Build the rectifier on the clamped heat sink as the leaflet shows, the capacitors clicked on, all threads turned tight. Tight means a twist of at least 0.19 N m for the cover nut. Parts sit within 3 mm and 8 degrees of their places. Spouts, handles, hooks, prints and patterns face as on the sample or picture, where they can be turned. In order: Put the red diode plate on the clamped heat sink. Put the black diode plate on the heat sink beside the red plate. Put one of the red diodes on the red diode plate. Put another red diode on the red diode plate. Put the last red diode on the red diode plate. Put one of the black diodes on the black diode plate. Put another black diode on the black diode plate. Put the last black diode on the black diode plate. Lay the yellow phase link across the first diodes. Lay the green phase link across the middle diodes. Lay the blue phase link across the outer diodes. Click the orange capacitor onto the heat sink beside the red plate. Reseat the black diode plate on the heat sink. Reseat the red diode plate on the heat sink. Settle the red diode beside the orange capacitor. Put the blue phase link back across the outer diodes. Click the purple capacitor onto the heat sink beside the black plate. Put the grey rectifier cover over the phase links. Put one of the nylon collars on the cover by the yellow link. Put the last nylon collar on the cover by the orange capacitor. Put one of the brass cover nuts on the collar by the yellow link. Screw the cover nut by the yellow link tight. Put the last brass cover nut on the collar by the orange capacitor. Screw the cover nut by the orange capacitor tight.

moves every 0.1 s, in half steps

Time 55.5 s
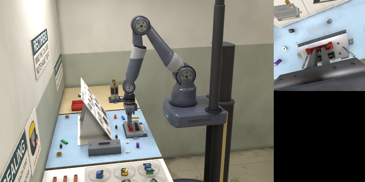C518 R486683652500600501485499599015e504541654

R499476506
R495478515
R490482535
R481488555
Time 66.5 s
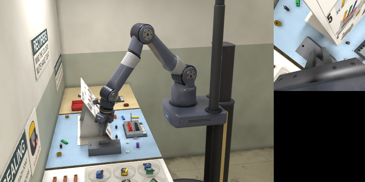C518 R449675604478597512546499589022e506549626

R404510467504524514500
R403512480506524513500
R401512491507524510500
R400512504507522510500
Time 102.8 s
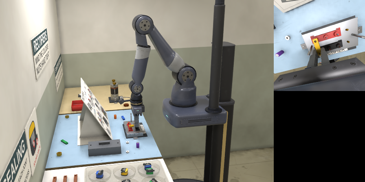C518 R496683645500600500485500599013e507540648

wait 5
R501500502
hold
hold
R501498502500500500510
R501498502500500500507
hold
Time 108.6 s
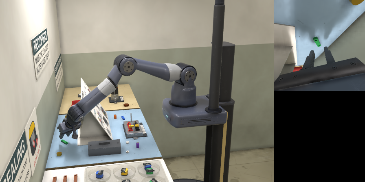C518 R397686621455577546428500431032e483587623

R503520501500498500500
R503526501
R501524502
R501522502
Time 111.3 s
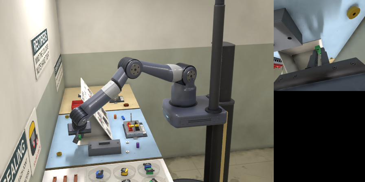C518 R423679607485576563403500477013e490588611

R566478480499536498500
R568478484497536499500
R569478488497536499500
R570476494497536499500
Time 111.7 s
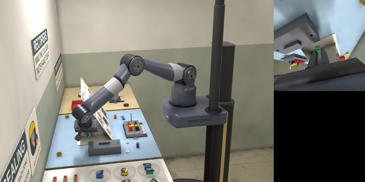C518 R438675604503577564400500505013e493583609

R572476500497536499500
R572474508497536499500
R570476516497536499500
R568478530499536498500
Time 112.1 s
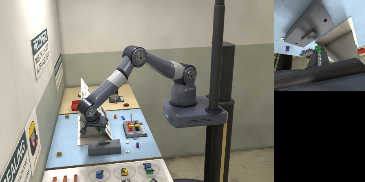C518 R454670605519578559405500531013e496574611

R566478538500536500500
R561480546500536500500
R559484552502536499500
R555490557501536497500
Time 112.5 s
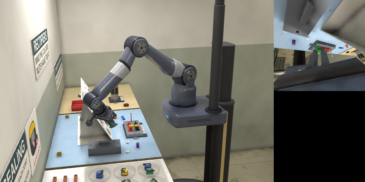C518 R467666616535577553417499556013e498563618

R550492561501536497500
R546494563502536499500
R544498562502536499500
R540502560501536497500
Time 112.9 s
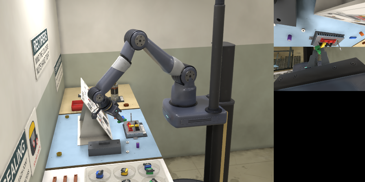C518 R477666629550577541436500577013e497556628

R537506560501534497500
R534508559500534500500
R532512556500536500500
R529516555500536500500
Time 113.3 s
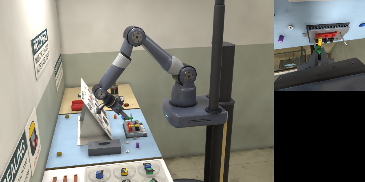C518 R484668641560576526460500592013e495553639

R529520555500534500500
R527526552501532502500
R524532547501530502500
R515528531500520500500
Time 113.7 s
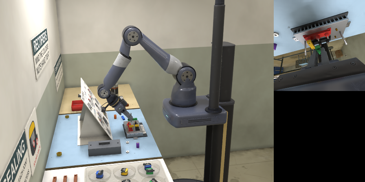C518 R490674652564576512482500598013e492554650

R507522514498508501500
R502512503
R501504502500500500500
hold
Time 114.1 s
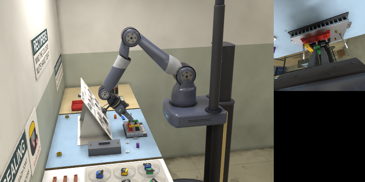C518 R490677653564576510484500599013e490556652

hold
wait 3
R502504499
R500508500
R501512502
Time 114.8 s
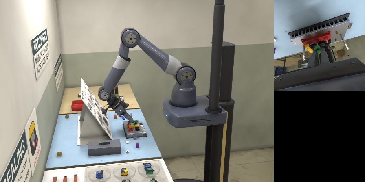C518 R490678652564576510484500599013e490557652

R501514502
R501514502
R500510500
R501506502
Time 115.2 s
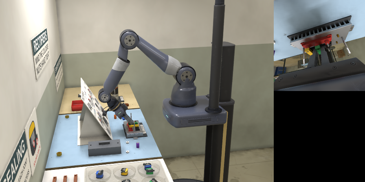C518 R490681652564576510484500599013e488559652

hold
hold
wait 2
R503498501500500500510
R503498501500500500507
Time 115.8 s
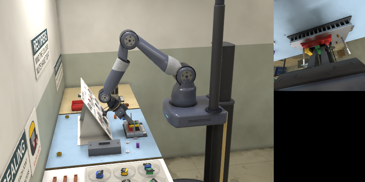C518 R490681653564576510484500599013e488559652

hold
R500500500
hold
hold
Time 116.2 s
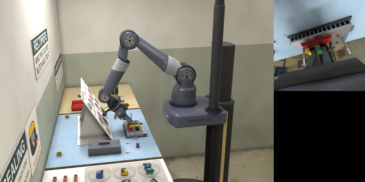C518 R490681652564576510484500599020e488559652

hold
R501488502
R501478504499502503512
R493474512500514507500
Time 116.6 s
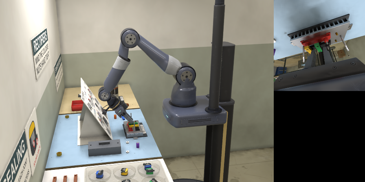C518 R490678653563577509486500599029e489557652

R484474520499524510500
R480476528499530513500
R479480530499534517500
R480486532501534516500
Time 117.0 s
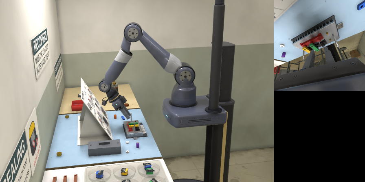C518 R486674658556583496507500600032e494551661

R480488532501534516500
R480492535504534517500
R481494537505534516500
R484498537505534516500
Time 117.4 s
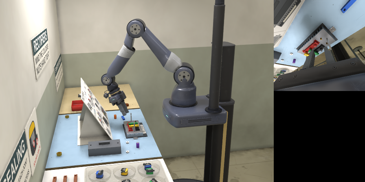C518 R480672666541590485536500593032e498547669

R485502539505532516500
R487504542507532514500
R488508544509532513500
R489512545510532515500
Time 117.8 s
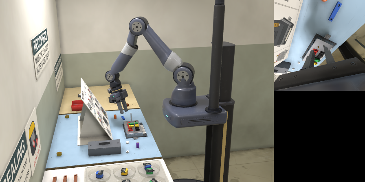C518 R477674675527595481558500582032e502544676

R490516547510534515500
R493516548510534512500
R493518548512534511500
R495518547512534511500
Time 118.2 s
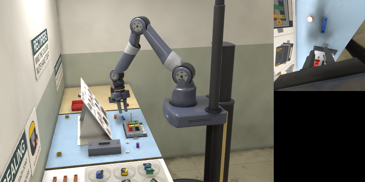C518 R475678686513598484577500564032e504544682

R496516545514532510500
R495516544514532510500
R496516541513534508500
R497518543514534507500
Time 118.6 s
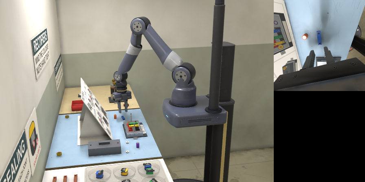C518 R474682696503600492591500542032e504545686

R498520540516532506500
R498522530512524504500
R499518517507514503500
R500510507504508502500
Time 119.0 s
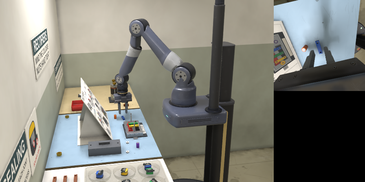C518 R474686701500600499596500528032e503548689

R501502502
hold
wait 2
R501510497
R501522497
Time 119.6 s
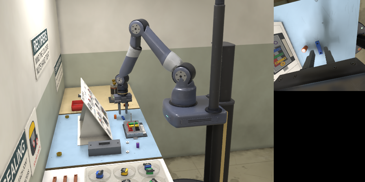C518 R474686701500600500596500526032e502549689

R499528498
R500528500
R500524500
R502520499
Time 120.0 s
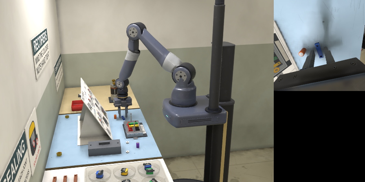C518 R474693701500600500596500526032e498554690

R502510499
hold
hold
R500498500500500500468
hold
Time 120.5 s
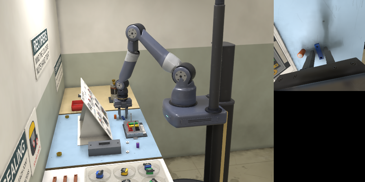C518 R474695701500600500596500526032e497555691

hold
R503500501
hold
hold
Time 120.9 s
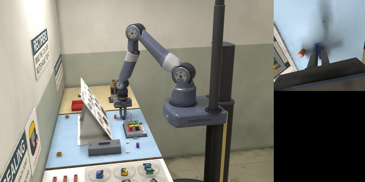C518 R474695701500600500596500526013e497555691

hold
hold
R501488497500498500500
R504476495500494500500
R506466487500482500500
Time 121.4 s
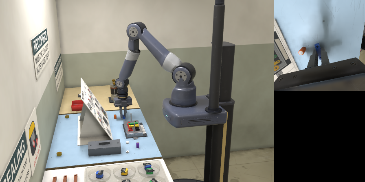C518 R474691700500600500595500530013e499553690

R510460479500470500500
R511460473500464500500
R510462472500464500500
R512462471499464498500
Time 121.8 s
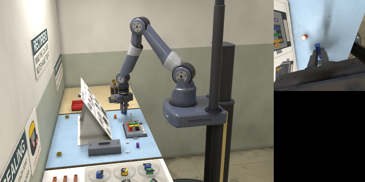C518 R476683694500600500584500554013e504545684

R512464471499464498500
R513464470500464500500
R514464467500464500500
R515464464500464500500
